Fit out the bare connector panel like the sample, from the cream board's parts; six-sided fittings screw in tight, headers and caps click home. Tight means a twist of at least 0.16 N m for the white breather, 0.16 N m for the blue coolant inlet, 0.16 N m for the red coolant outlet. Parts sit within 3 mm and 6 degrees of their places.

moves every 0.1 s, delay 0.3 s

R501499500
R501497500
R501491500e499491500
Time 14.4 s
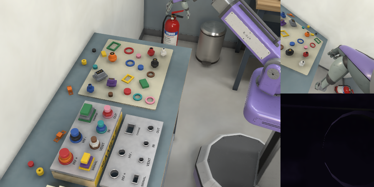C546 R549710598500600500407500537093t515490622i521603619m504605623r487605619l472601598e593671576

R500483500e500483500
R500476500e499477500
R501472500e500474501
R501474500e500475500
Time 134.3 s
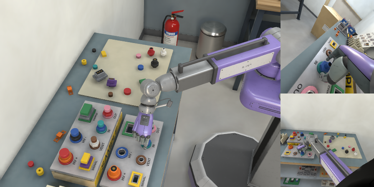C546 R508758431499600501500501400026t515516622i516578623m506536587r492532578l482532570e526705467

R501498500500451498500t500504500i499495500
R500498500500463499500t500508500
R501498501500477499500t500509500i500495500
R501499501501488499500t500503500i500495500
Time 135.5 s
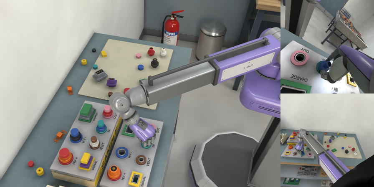C546 R508758431500600500590500456013t516524621i516568623m507535583r492531575l483532567e505706450

R501499501500555501500t504521493m500499496r500499496l501500496
R501499501500557501500m500499496r500499496
R501499501499558501500m500499496r500499496l500500498
R501499501499559501500t505521493m500499496r500499496l500500498
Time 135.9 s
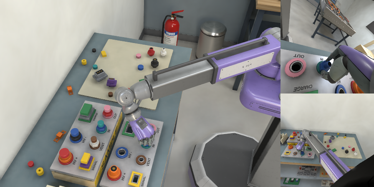C546 R508758431500600501564500423011t513524621i516568623m507533579r492529571l484530562e511706459

R501499501500560501500
R502499501500559501500m500500497r500500497l500501499
R502499501500558501500
R502499501500558501500
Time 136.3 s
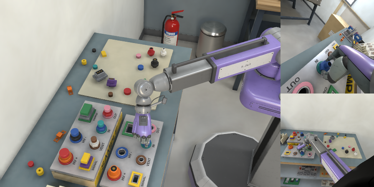C546 R508758431501600501487501401011t514524621i517568623m507532574r492528567l483530558e531706468

R502499501500556502500t506520494i502478494m500501498r499501498
R502499501501557502500
R502499500501557501500
R502499500501558501500
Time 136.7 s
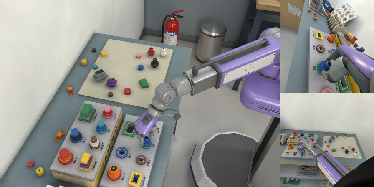C546 R508758431501600500418501443010t514525621i516569623m507532571r492528565l483531557e550705462

R502499500501559501500
R501498500501559500500
R501498500501559500500
R501499500501559500500
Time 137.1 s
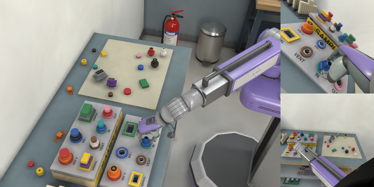C546 R508758432500600499402501520011t516525621i515569623m507533570r492529564l483531556e556706445

R501499499501557500500t502516495i503482496r500500499
R501498499501549499500t501506499i501493499
R501498500501538499500t500499500i499500500r499500500
R501499500500525499500i499500500r499500500
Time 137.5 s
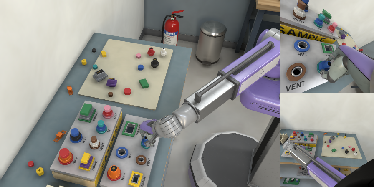C546 R508758432499600499450500586011t517525622i515569623m507533570r492529564l483531556e546706426

R501499500500514499500t501499500i499500500r500500499
R501499501500506499500i501500500r500500499
Rt500497500i500502500
Rt500494500i500506500m500500503r500500503l500500502
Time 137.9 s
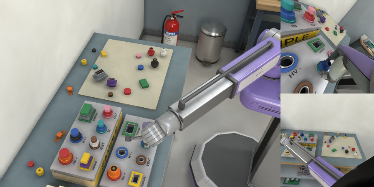C546 R509758431499600500504500600014t516523622i515571623m507533570r491529565l483531556e532706419

Rt499494500i500507500m500499507l500499506
Rt499496500i500504500m500502508r500502509l500500510
Rm500501509l500500505
Rt499500500m500503508r500501505l500501503
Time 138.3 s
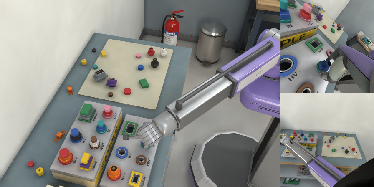C546 R509758431500600500509500600020t516519622i515575623m507533571r492529566l483531558e530706419

R500499501500499500500m499502507r500501503l500501502
R500499501500492500500m499503504r500501504l500501506
R501499501500478500500m500501503l500501506
R501499500500463501500m500501502
